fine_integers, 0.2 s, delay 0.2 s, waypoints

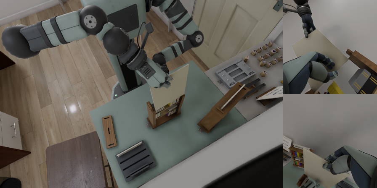R 519 -12 445, -1 54 -84, 100 1 -1, 0, tips 13 31 104, 20 43 106, 5 43 105, -8 36 47. L 500 -1 251, 82 -28 -50, -47 18 -86, 14, tips 13 -26 104, 20 -53 105, 5 -52 106, -8 -34 55. Base. Camera 748 -182 891, -44 14 -89, 46 88 -9
51945,-1179,44517,-18837,-18996,-5474,0,1296,3096,10420,2037,4262,10573,503,4328,10527,-837,3622,4678,50044,-83,25145,-13299,18910,-10759,1379,1264,-2596,10400,1975,-5255,10511,544,-5216,10569,-829,-3359,5537,0,0,0

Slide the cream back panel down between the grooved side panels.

51848,-779,44997,-19169,-18975,-5327,35,1543,4376,10007,1914,3855,10436,459,3762,10259,-832,3452,4817,49989,-107,25141,-13284,18901,-10781,1410,1272,-2572,10404,1981,-5274,10516,543,-5242,10588,-827,-3350,5563,-5,-60,-3
